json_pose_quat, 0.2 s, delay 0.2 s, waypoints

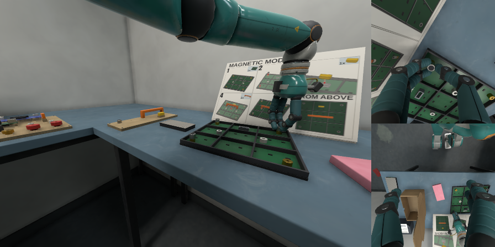R 290 -150 1085, 0 0 -100, 0 100 0, 126, tips 0 -75 146, 12 74 147, -12 74 147. L 638 -1 831, 1 0 -100, -88 -48 -1, 5, tips 0 11 145, 12 -12 146, -12 -10 146. Base. Head 33 16. Camera 172 50 942, 81 52 -27, 54 -84 0
{"right": {"position": [0.290, -0.150, 1.085], "rotation": [0.001, 0.000, 1.000, 0.000], "gripper": 0.126, "thumb": [0.000, -0.075, 0.146], "index": [0.012, 0.074, 0.147], "middle": [-0.012, 0.074, 0.147]}, "left": {"position": [0.638, -0.001, 0.831], "rotation": [0.004, -0.860, 0.511, -0.002], "gripper": 0.005, "thumb": [0.000, 0.011, 0.145], "index": [0.012, -0.012, 0.146], "middle": [-0.012, -0.010, 0.146]}, "base": [0.000, 0.000, 0.000], "head": [0.569, 0.273]}

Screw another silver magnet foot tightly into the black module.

{"left": {"position": [0.637, 0.002, 0.831], "rotation": [0.004, -0.556, 0.831, 0.001], "gripper": 0.000, "thumb": [0.000, 0.004, 0.142], "index": [0.012, -0.005, 0.144], "middle": [-0.012, -0.005, 0.145]}, "head": [0.566, 0.272]}
